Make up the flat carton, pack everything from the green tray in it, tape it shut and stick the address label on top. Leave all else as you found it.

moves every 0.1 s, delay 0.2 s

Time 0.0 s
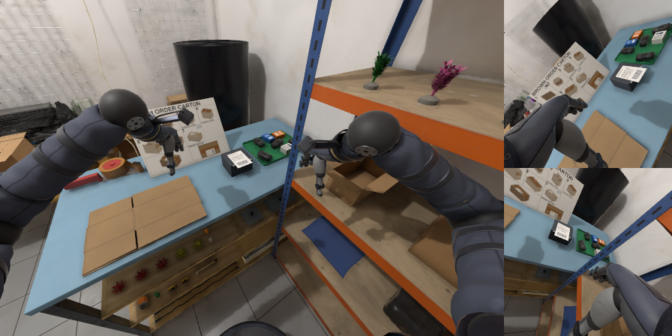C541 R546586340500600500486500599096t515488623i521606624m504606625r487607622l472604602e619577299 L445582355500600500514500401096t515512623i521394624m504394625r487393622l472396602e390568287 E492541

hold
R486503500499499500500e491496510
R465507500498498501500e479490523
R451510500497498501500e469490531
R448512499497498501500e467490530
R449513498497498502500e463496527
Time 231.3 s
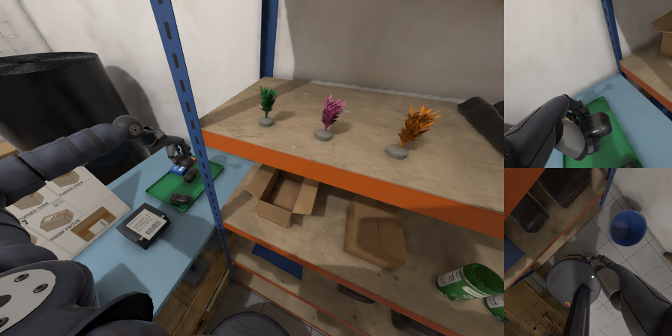C543 R598650213417547529547588492030t556604574i527644597m504653602r482645597l460622585e617535164 L434613382515599494460500408038t516477624i521426625m504423625r487421622l472426609e380563293 E517543

L482481460499505499500
L481486459499505499500
L480491458499504500500
L479494457499504500500e494483454
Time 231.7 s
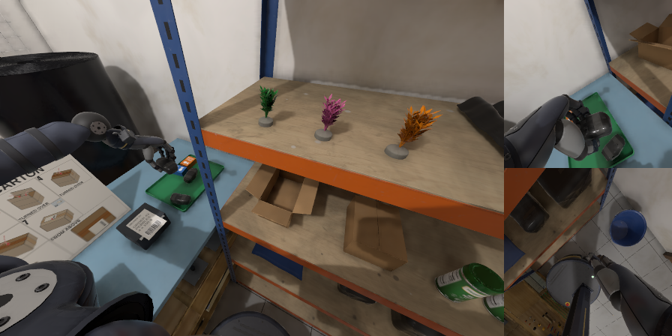C543 R598650213417547529547588492030t556604574i527644597m504653602r482645597l460622585e617535164 L426603365515599493454500411038t516478624i521426625m504423625r488421621l473426609e373554276 E517543

L479496456500504500500e497486452
L479497456500504500500
L478497456499504500500
L478497456499504499500
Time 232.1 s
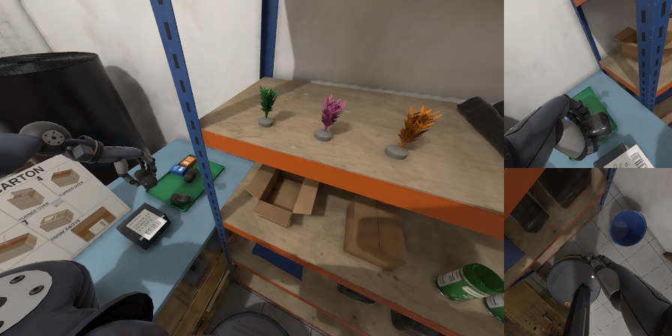C543 R598650213417547529547588492030t556604574i527644597m504653602r482645597l460622585e617535164 L416600343514599492448500415038t516478624i521426625m504423625r488421621l473426609e370546256 E517543

L479497456500504499500t498479494r500502500l501500500
L480497457500504500500
L484498466499503500500
L489499477499502500500
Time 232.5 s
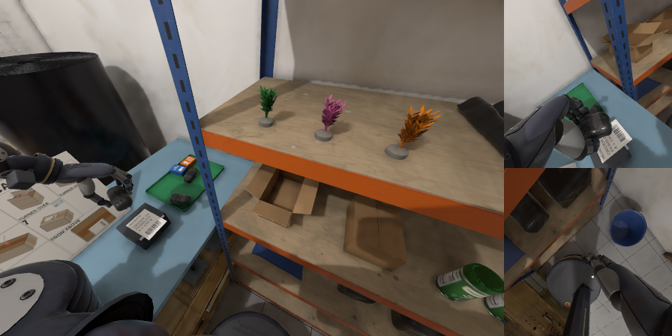C543 R598650213417547529547588492030t556604574i527644597m504653602r482645597l460622585e617535164 L407599324514599491443501418038t515478624i521426625m504423625r488421621l473426609e373542235 E517543

L494499489
hold
hold
hold
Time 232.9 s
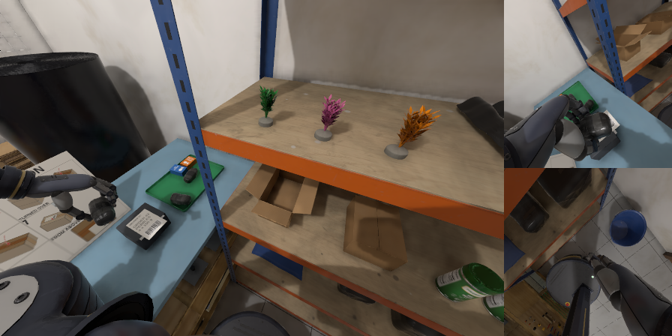C543 R598650213417547529547588492030t556604574i527644597m504653602r482645597l460622585e617535165 L403599315514599490441500419038t515478624i521427625m504423625r488420622l473425609e376543224 E517543

hold
B493500500
B481500500
B468500500
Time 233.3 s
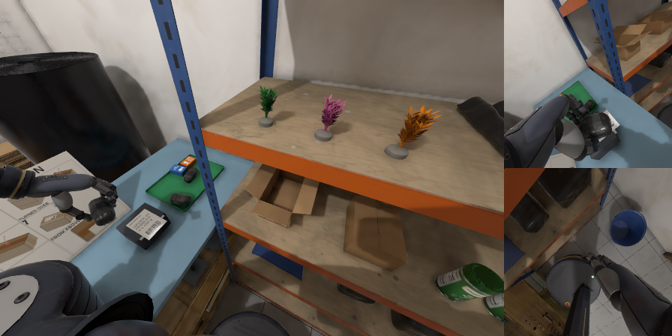C543 R598650213417547529547588492030t556604574i527644597m504653602r482645597l460622585e617535165 L403599315514599490441500419038t515478624i521427625m504423625r488420622l473425609e376542224 E517543

B457500500
B448500500
L499499498 B442500500
B440500499
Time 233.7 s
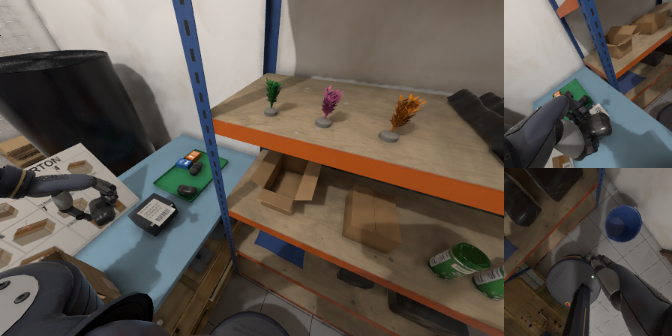C543 R598650213417547529547588492030t556604574i527644597m504653602r482645597l460622585e618535167 L403599315514599490441500419038t515478624i521427625m504423625r488420622l473425609e377542227 E517543

B440500499
B443500500
Lt500479495l501500500 B450500500
B459500500
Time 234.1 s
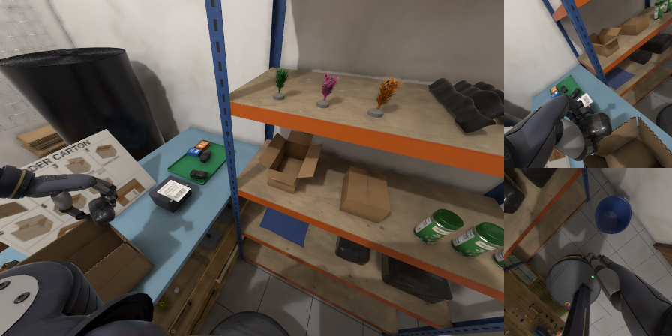C543 R598650213417547529547588492030t556604574i527644597m504653602r482645597l460622585e617535165 L403599315514599490441500419038t515478624i521427625m504423625r488420622l473425609e376542224 E517543

B471500500
B484500500
hold
hold
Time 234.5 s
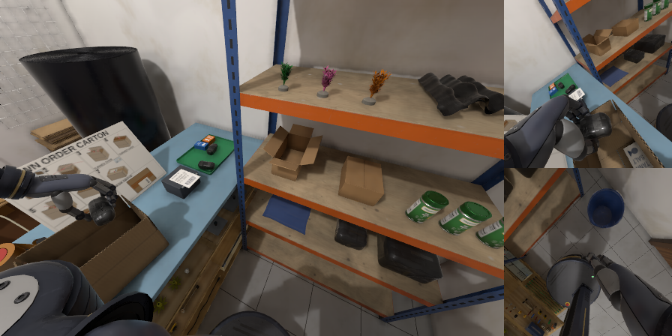C543 R599650214417547530547588492030t556604574i527644597m504653602r482645597l460622585e617535166 L403598315514599490441500419038t515478624i521427625m504423625r488420622l473425609e377543226 E517543

Li499512498m501504500r499502500
hold
hold
hold
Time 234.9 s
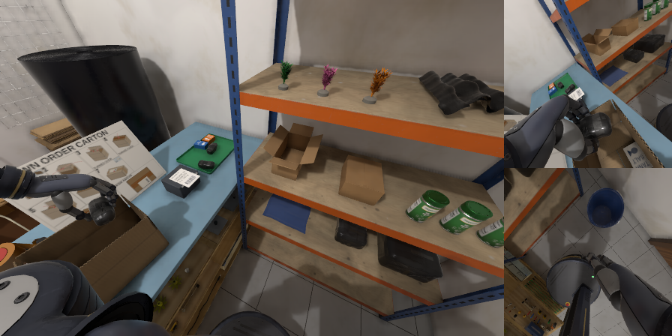C543 R598650213417547529547588492030t556604574i527644597m504653602r482645597l460622585e617535164 L403599315514599490441500419038t515478624i521426626m504423626r487420622l473425609e376542223 E517543

hold
hold
hold
hold
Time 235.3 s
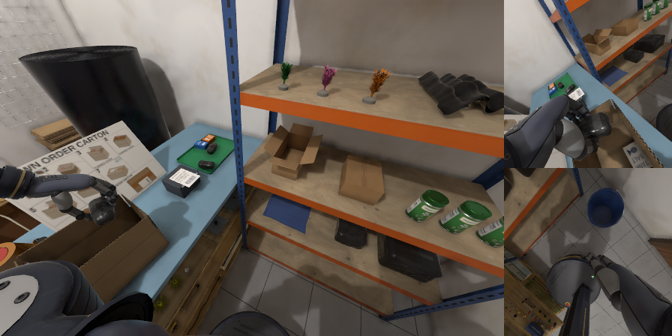C543 R598650213417547529547588492030t556604574i527644597m504653602r482645597l460622585e617535164 L403599315514599490441500419038t515477624i521426626m505423626r487420622l473425609e376542224 E517543

L502520500
L505541501
L506549502
L505550502
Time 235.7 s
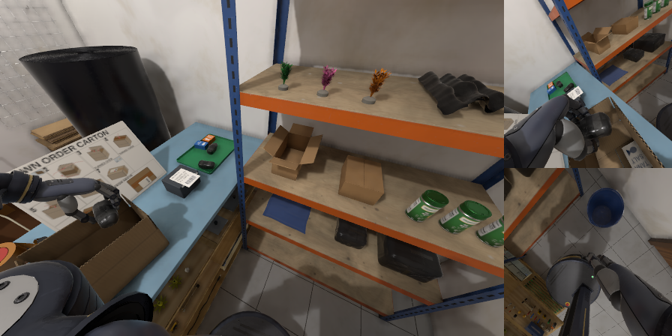C543 R598650214417547529547588492030t556604574i527644597m504653602r482645597l460622585e617535165 L403605315514599490441500419038t515477624i521426626m505423626r487420622l473425609e376543225 E517543

L504550501
L504548501
L504543501
L502538501
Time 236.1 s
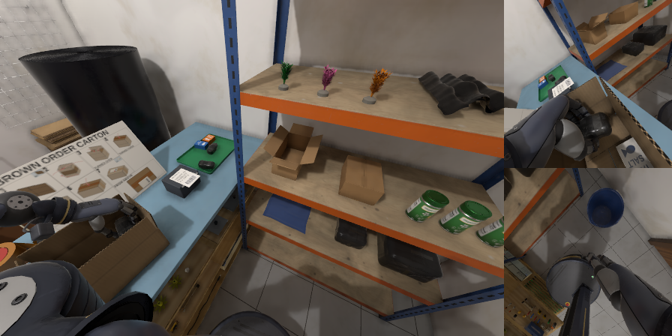C543 R599650214417547529547588492030t556604574i527644597m504653602r482645597l460622585e617535165 L406627316514598490441500419038t515477624i521426626m505423626r487420622l473425609e373547231 E517543

L501533500
L501528500
L500521500
L499514500
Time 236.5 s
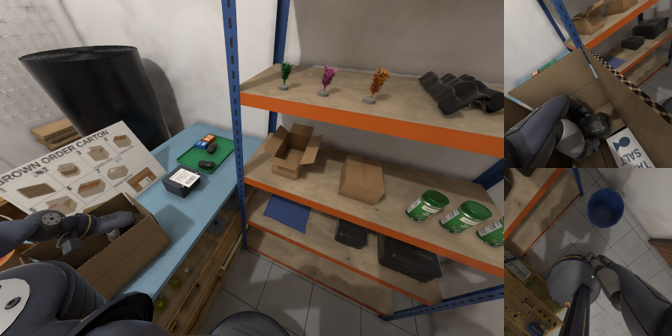C543 R599650213417547529547588492030t556604574i527644597m504653602r482645597l460622585e617535164 L407644316514599490441500419038t515477624i521426626m505423626r487420622l473425609e371552238 E517543

L500507500
hold
Lt501480495i500513497r501503499l500501500
hold
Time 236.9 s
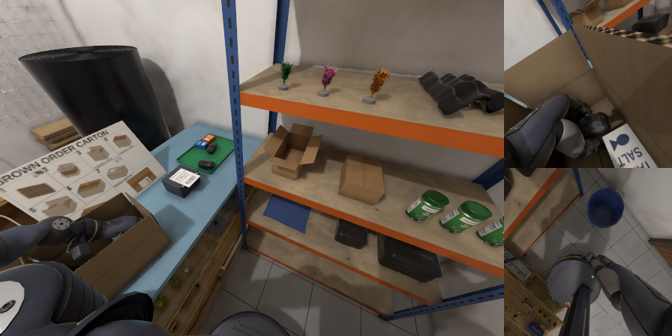C543 R599650213417547529547588492030t556604574i527644597m504653602r482645597l460622585e617535164 L406650316514599490441500419038t515477624i521426626m505423626r487420622l473425609e370555241 E517543

Lt500485497i500510498m500503499r500502500
Lt500495499i500503500m500501500r500501500l501500500
Lt500501500i500499500m500499500r499499500l500499500
Lt500502500i500498500m500497500r500497500l500497500
Lt500503500i500497500m500496500r500496500l500496500
Lt500503500i500496500m500495500r500495500l500495500
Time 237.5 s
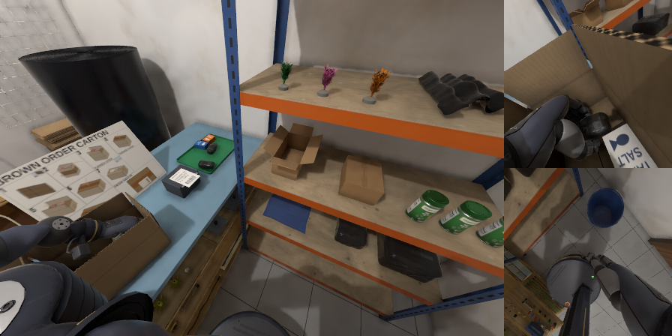C543 R598650213417547529547588492030t556604574i527644597m504653602r482645597l460622585e617535164 L406650316514599490441500419040t516479625i521425626m505423626r487420622l473425609e370555241 E517543

Lt500509500i500492500m500490500r500493500l500492500
Lm500490499r500496500
Li500496500m499492499r501501500
Lm499495499r501504500
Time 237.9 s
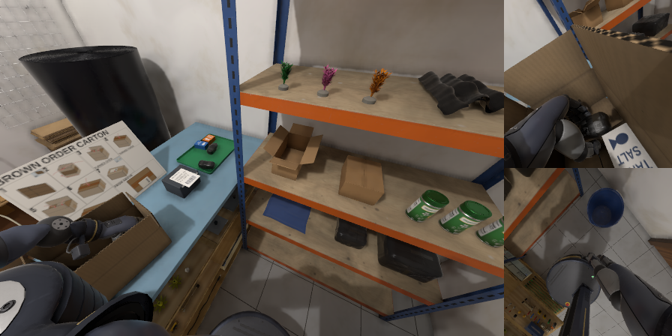C543 R598650214417547529547588492030t556604574i527644597m504653602r482645597l460622585e617535165 L406649316514599490441500419047t515482625i521422626m505419626r487415622l473420609e370555241 E517543

hold
Lm500499499r500502500
L500498501i500501500
L500488501
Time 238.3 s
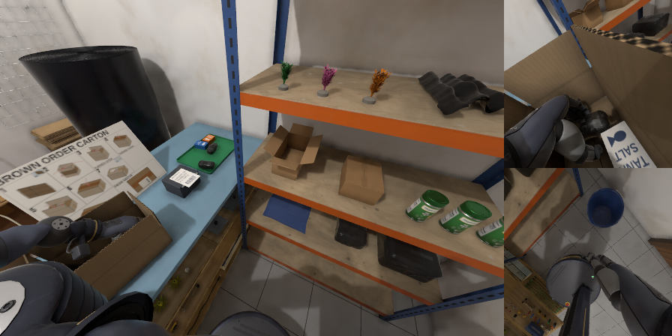C543 R598650214417547529547588492030t556604574i527644597m504653602r482645597l460622585e617535165 L406649316514599490441500419061t515489625i521416626m504411625r488415622l473414609e370555241 E517543

L501476500m500499500
L500467499m500500501
L499462499
L498458499m500503501
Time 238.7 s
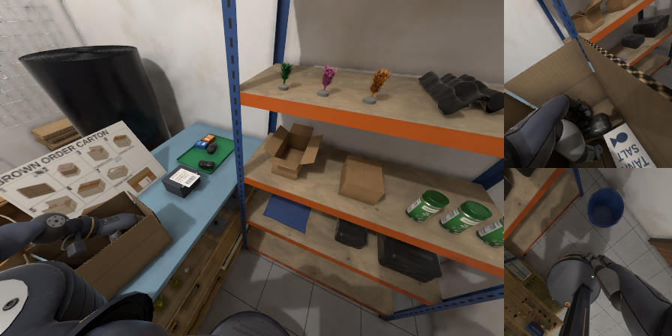C543 R599650213417547529547588492030t556604574i527644597m504653602r482645597l460622585e617535164 L406644316514599490441500419060t515489625i521417626m504411625r488416622l473414609e371552239 E517543

L497455499m500505500
L496454499
L496454499
L496454499m500501500
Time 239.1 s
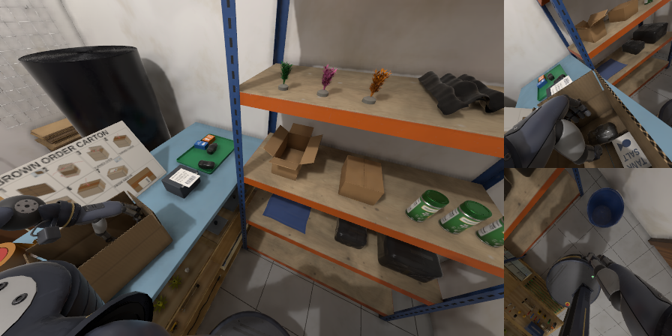C543 R598650213417547529547588492030t556604574i527644597m504653602r482645597l460622585e617535164 L405625316513599490441500419059t515489625i521417626m504414626r488416622l473414609e373547231 E517543

L497455499
L497464499
L498476499
L499489500
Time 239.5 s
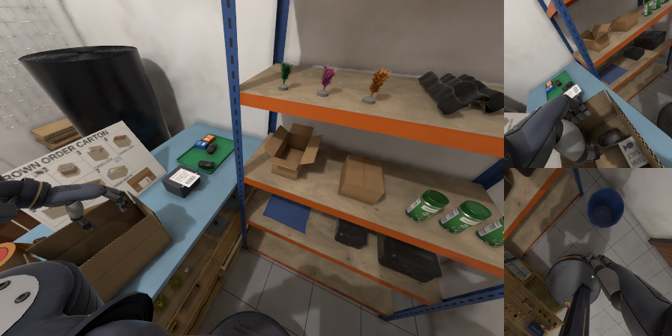C543 R598650214417547529547588492030t556604574i527644597m504653602r482645597l460622585e617535165 L404605315513599490441500419058t515489625i521417626m504416625r488416622l473414609e376543225 E517543

hold
L500500500
hold
hold
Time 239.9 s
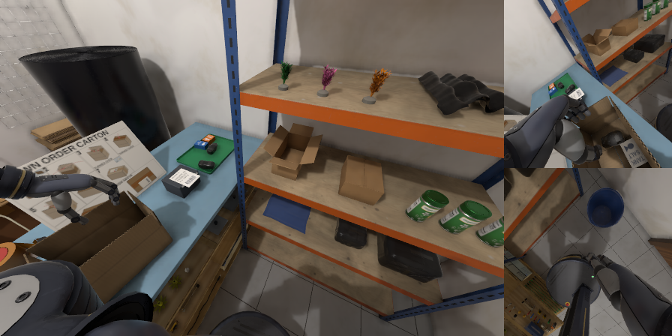C543 R598650213417547529547588492030t556604574i527644597m504653602r482645597l460622585e617535165 L403598315514599490441500419058t515489625i521417626m504416625r488416622l473414609e376542224 E517543

B507500500
B518500500
B530500500
B541500499
B550500499
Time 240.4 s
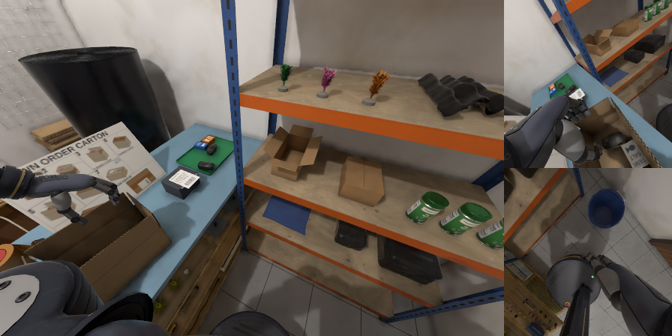C543 R599650214417547530547588492030t556604574i527644597m504653602r482645597l460622585e617535166 L403598315514599491441500419058t515489625i521417626m504416625r488416622l473414609e377542225 E517543

B557500499
B561500499
B563500499
B562500499
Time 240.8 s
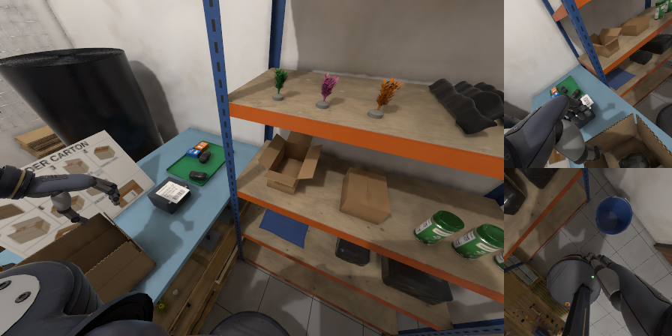C543 R598650214417547529547588492030t556604574i527644597m504653602r482645597l460622585e618535168 L403598315514599490441500419058t515489625i521417626m504416625r488416622l473414609e377542227 E517543

B558500499
B552500499
B543500500
B533500500
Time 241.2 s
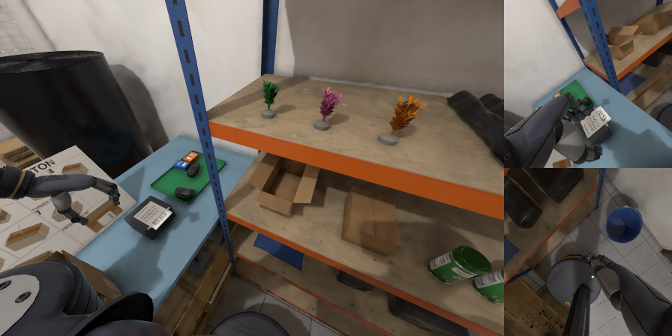C543 R598650213417547529547588492030t556604574i527644597m504653602r482645597l460622585e617535164 L403598315514599490441500419058t515489625i521417626m504416625r488416622l473414609e376542223 E517543

B522500500
hold
hold
hold
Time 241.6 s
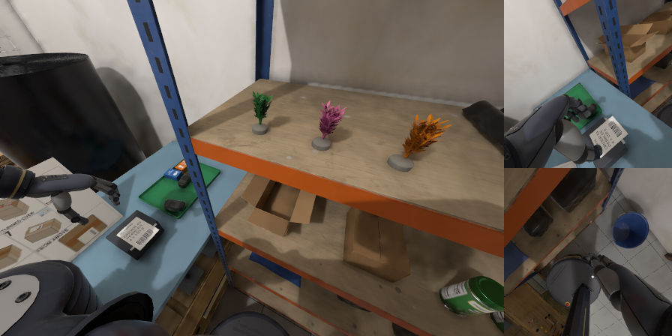C543 R598650213417547529547588492030t556604574i527644597m504653602r482645597l460622585e617535164 L403599315514599490441500419058t515489625i521417626m504416625r488416622l473414609e376542223 E517543

hold
hold
hold
hold
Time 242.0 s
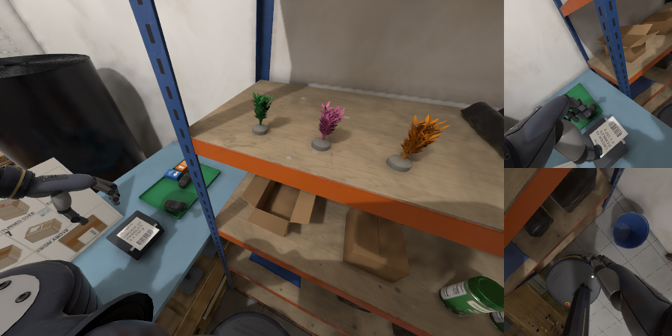C543 R599650214417547529547588492030t556604574i527644597m504653602r482645597l460622585e617535165 L403598315514599490441500419058t515489625i521417626m504416625r488416622l473414609e376542224 E517543

hold
hold
hold
L501500508500496500500t500501500i500499500l500499500
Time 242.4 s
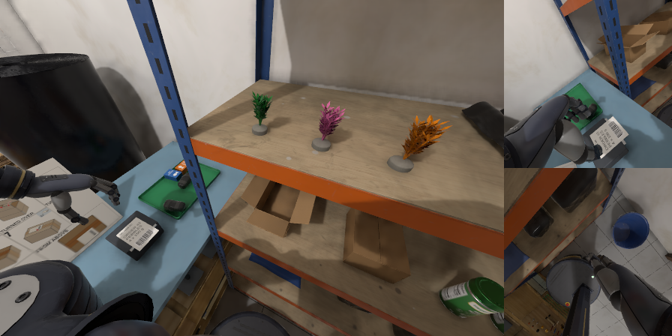C543 R598650214417547529547588492030t556604574i527644597m504653602r482645597l460622585e617535165 L403598315514599490441500419058t515489625i521417626m504416625r488416622l473414609e376542224 E517543

L501501516500492500500
L502501525500488500500
L502501532500484500500
L502502535500482500500
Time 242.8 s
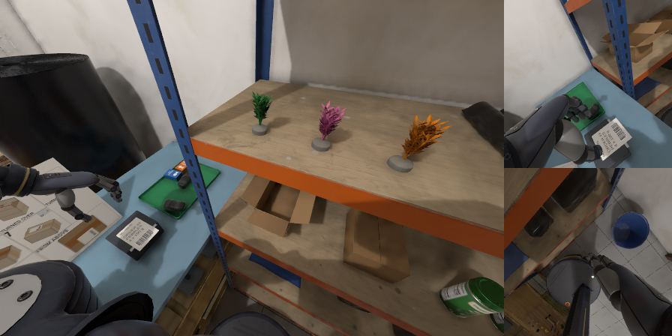C543 R598650214417547529547588492030t556604574i527644597m504653602r482645597l460622585e617535165 L403599318514599491446500416058t515490625i521416626m504416625r488416622l473413609e376541226 E517543

L503502535501482500500
L503501535501482500500
L503501535501482500500
L503501535500482501500
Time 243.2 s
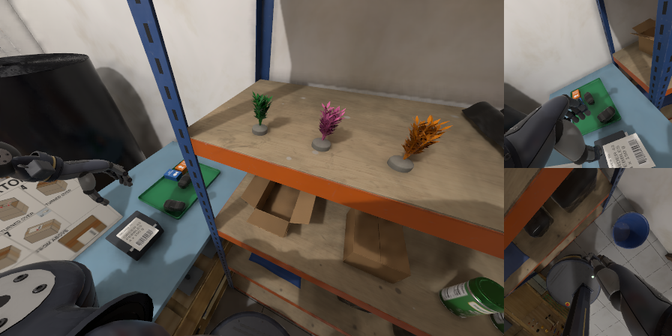C543 R598650213417547529547588492030t556604574i527644597m504653602r482645597l460622585e617535164 L404599333516598494469500405059t515490625i521416626m504416625r488416622l473413609e374536237 E517543

L503501535500482501500
L503502535501482500500
L503501535501482500500
L502501535501482500500
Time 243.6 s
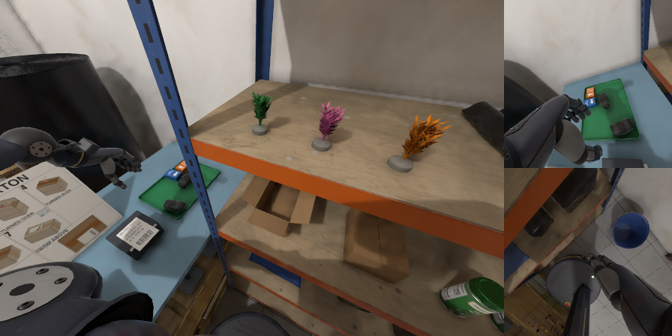C543 R598650213417547529547588492030t556604574i527644597m504653602r482645597l460622585e617535164 L406600349517599498496499400059t515490625i521416626m504416625r488416622l473413609e373532251 E517543

L502502535500482500500
L502502535500482501500
L503504535501482501500
L503507535501482500500
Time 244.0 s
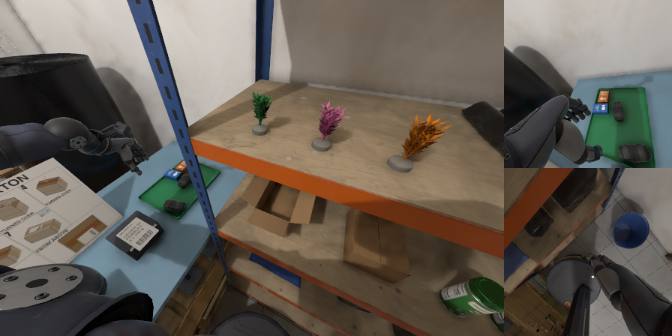C543 R598650214417547529547588492030t556604574i527644597m504653602r482645597l460622585e617535165 L407601365517598503524499403059t515490625i521416626m504416625r488416622l473413609e372539266 E517543

L503511535500482500500
L503515536500482501500
L503519536500482501500
L504521535500482501500e526538537
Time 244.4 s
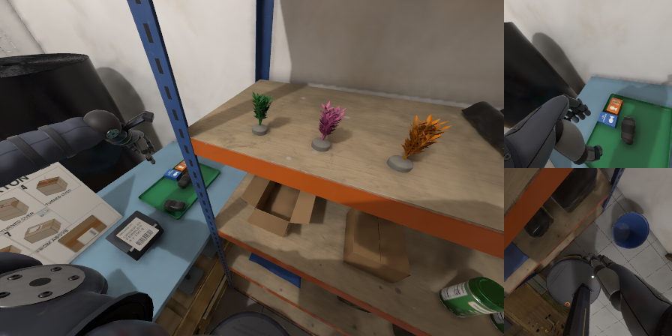C543 R598650214417547529547588492030t556604574i527644597m504653602r482645597l460622585e617535165 L408604380516598508549499413059t515490625i521416626m504416625r488416622l473413609e375557283 E517543

L504522535500482501500
L504522536500482501500
L504523536500483501500
L504523536501483501500
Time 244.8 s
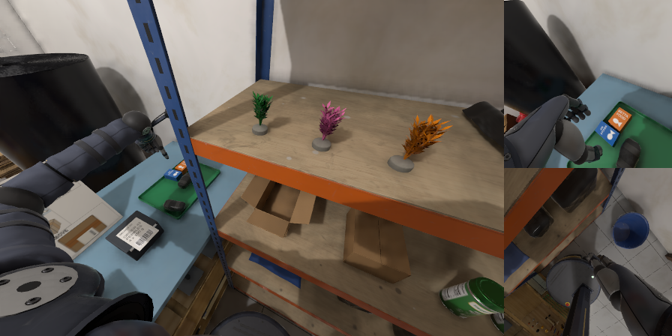C543 R598650213417547529547588492030t556604574i527644597m504653602r482645597l460622585e617535164 L409611394513599511569499427059t515490625i521416626m504416625r488416622l473413609e386575300 E517543

L504522534501483501500
L503517528500486501500
L502512520500490501500
L501506510
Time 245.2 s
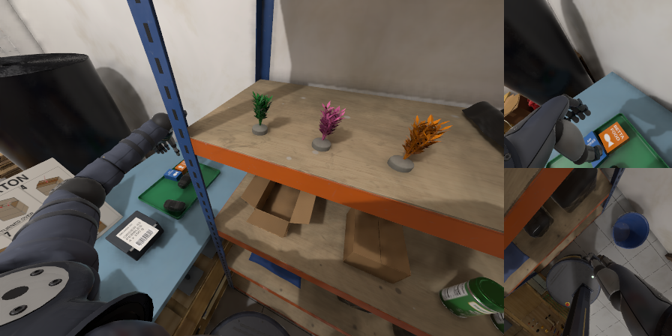C543 R598650213417547529547588492030t556604574i527644597m504653602r482645597l460622585e617535164 L410622410509599514586499449059t515490625i521416626m504416625r488416622l473413609e404583315 E517543

L500501503501499500500
L499499500
hold
L500501500
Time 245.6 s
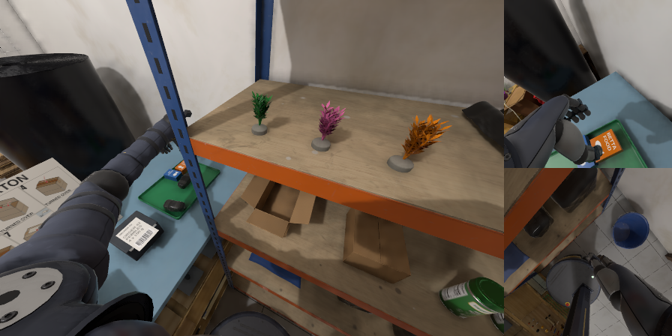C543 R598650213417547529547588492030t556604574i527644597m504653602r482645597l460622585e617535164 L411626417507599515591500460059t515490625i521416626m504416625r488416622l473413609e412584320 E517543

L502507502
L504515503
L505524505
L506531507
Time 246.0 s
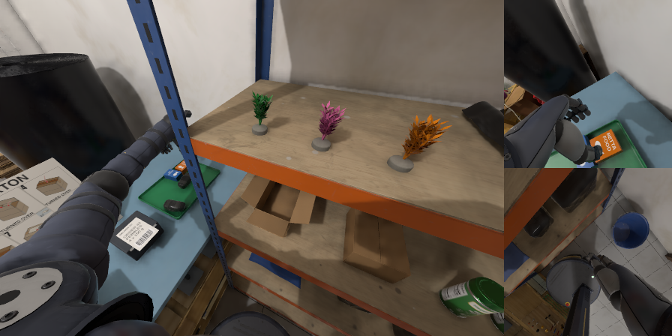C543 R598650214417547529547588492030t556604574i527644597m504653602r482645597l460622585e617535164 L411627418507599515591500460059t515490625i521416626m504416625r488416622l473413609e413584321 E517543

L507533507
L506531506
L504527504
L502523502
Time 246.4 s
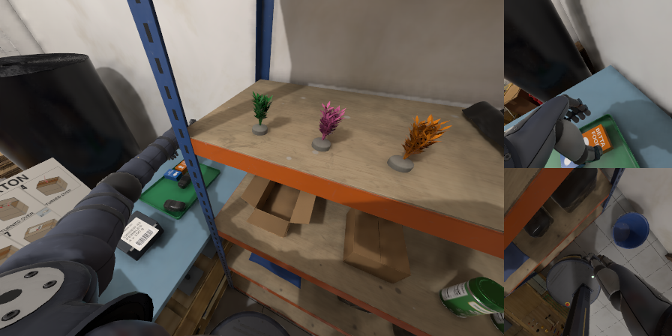C543 R598650213417547529547588492030t556604574i527644597m504653602r482645597l460622585e617535164 L414640420507599515591499459059t515490625i521416626m504416625r488416622l473413609e420588322 E517543

L501517500
L500511500
L499507500
Lm500497501r500498500
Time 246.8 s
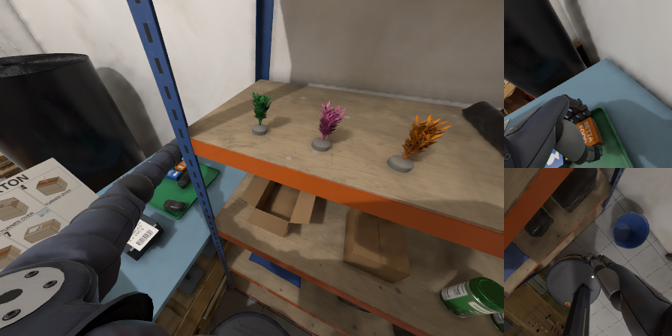C543 R598650213417547529547588492030t556604574i527644597m504653602r482645597l460622585e617535164 L415649422507599515591500459059t515490625i521416626m504417625r488416622l473413609e425590324 E517543

hold
Li500499499m500496501
Lm500495501
hold
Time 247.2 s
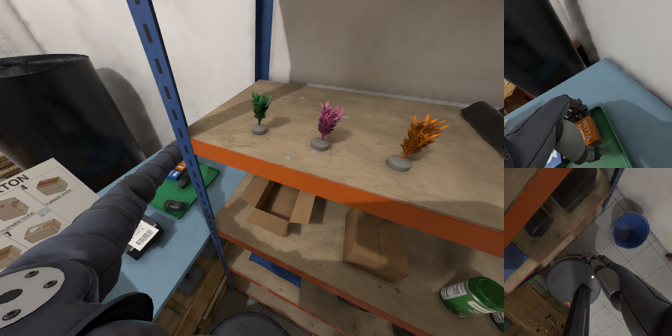C543 R598650214417547529547588492030t556604574i527644597m504653602r482645597l460622585e616535165 L415651422507599516591500460058t515490625i521416626m504419625r488416622l473413609e426591324 E517543

Lt500496500i500505501m500503501r500504500l500504500
Li500506500m500504500r500505500
Lt500495500i500505500m500505500r500505500l500504500
Lt500496500i500505500m500505500r500505500l500504500
Lt500501500i500505500m500505500r500505500l500504500
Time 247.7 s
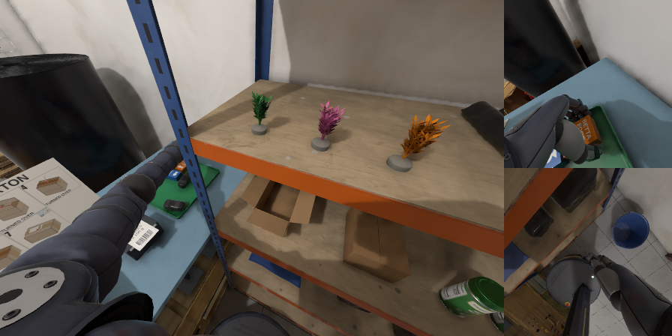C543 R598650214417547529547588492030t556604574i527644597m504653602r482645597l460622585e617535165 L415651422506599516591500460052t515488625i521420626m504422625r488419622l473417609e426591324 E517543

Li500505500m500499500r500505500l500504500
Lt500499500i500501500m500501500r500506500l500506500
Lt500488499i500502500m500502500l500506500
Lt501480497i500506499m500504499r500502500
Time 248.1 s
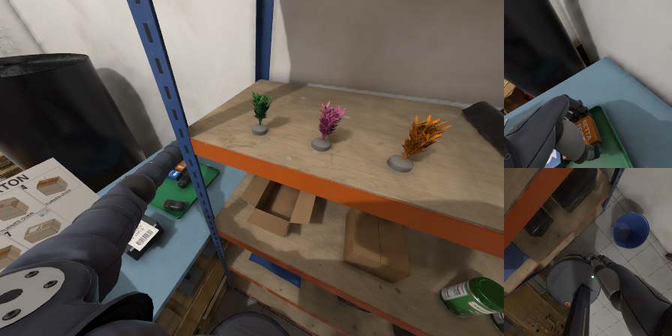C543 R598650214417547529547588492030t556604574i527644597m504653602r482645597l460622585e617535165 L415651422507599516591500459048t515488625i521425625m504425626r488424622l473421609e426591324 E517543

Lt501476495i500510498m500505498r500503499
Lt500478496m500506498r500504499
Lt500477496i500513498m500508499
hold
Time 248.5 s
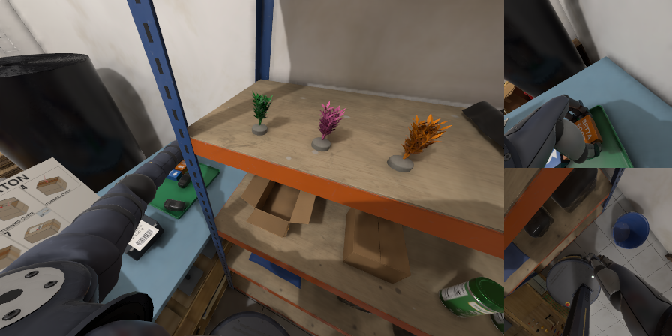C543 R598650213417547529547588492030t556604574i527644597m504653602r482645597l460622585e617535165 L415651422507599515591500459045t516485624i521425625m504425625r487426622l473427609e426591324 E517543

Lt499477496
L501499500m500507498
L501492500
L500483499e489493499
L499473496500502500500
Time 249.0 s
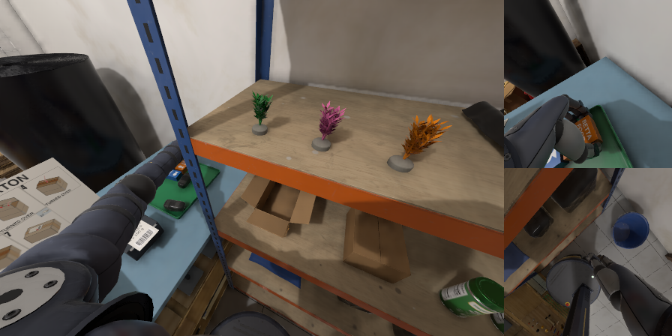C543 R598650213417547529547588492030t556604574i527644597m504653602r482645597l460622585e617535164 L415651422507599515591500459044t516485625i521426626m504426626r487427622l473427609e426591324 E517543

L497467492500505500500
L496469485500510500500
L495472478500514500500
L494473474499516500500
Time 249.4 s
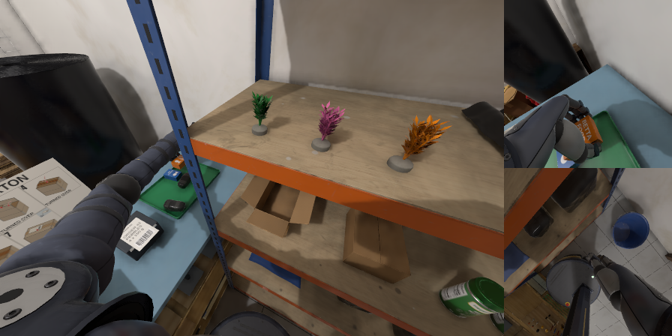C543 R598650213417547529547588492030t556604574i527644597m504653602r482645597l460622585e617535164 L414641420507599516590500456044t516485625i521426626m504426626r487427622l473427609e418588321 E517543

L495474472499518499500
L495474472500519499500
L495474472500518500500
L495474472499518500500
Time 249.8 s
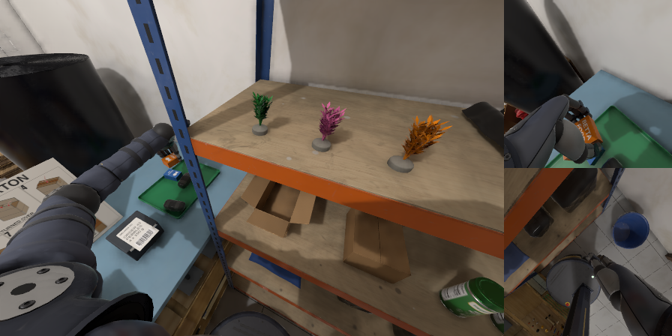C543 R598650213417547529547588492030t556604574i527644597m504653602r482645597l460622585e617535164 L412628407511599513575500434044t516485625i521426626m504426626r487427622l473427609e399585310 E517543

L495474472499518499500
L494473472500518499500
L495473473500518499500
L495474472500518499500t498477495
